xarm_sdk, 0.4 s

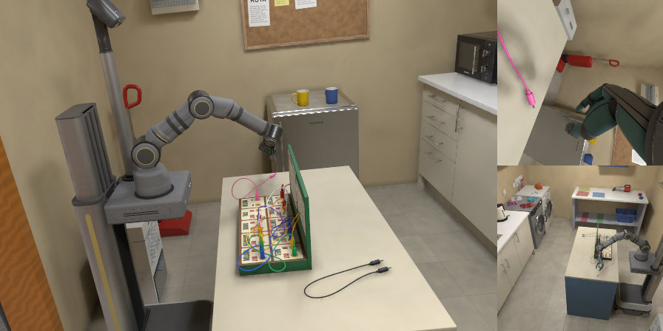R 529 269 112, 44 55 -71, -77 63 1, 16, tips 13 19 104, 13 60 105, 6 36 62. Base. Camera 452 -1464 756, -2 93 -37, 100 -2 -9
arm.set_servo_cartesian([528.6, 268.9, 111.6, 179.3, 44.9, -129.8])
arm.set_gripper_position(170)
arm.move_thumb(12.7, 19.2, 104.1)
arm.move_index(12.7, 59.8, 105.2)
arm.move_middle(5.7, 36.0, 61.8)
base.move(0.0, 0.0, 0.0)

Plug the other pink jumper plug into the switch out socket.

arm.set_servo_cartesian([520.7, 265.8, 42.7, 179.3, 44.9, -132.5])
arm.set_gripper_position(171)
arm.move_thumb(12.5, 19.1, 104.1)
arm.move_index(13.3, 59.4, 105.0)
arm.move_middle(5.7, 36.7, 61.2)
base.move(0.0, -0.1, 0.0)
